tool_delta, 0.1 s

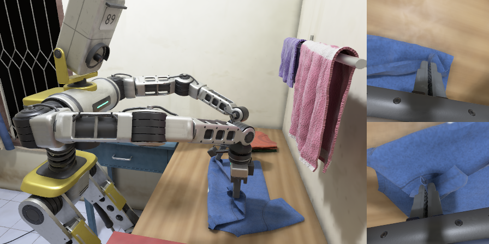R 173 499 674, 1 100 0, 16 0 99, 3. L 154 519 951, -33 94 6, 16 0 99, 3. Base. Camera 563, 0 36 93, 100 -1 0

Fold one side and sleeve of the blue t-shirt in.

R507500492500500500497 L504500499500499500498 B500500500
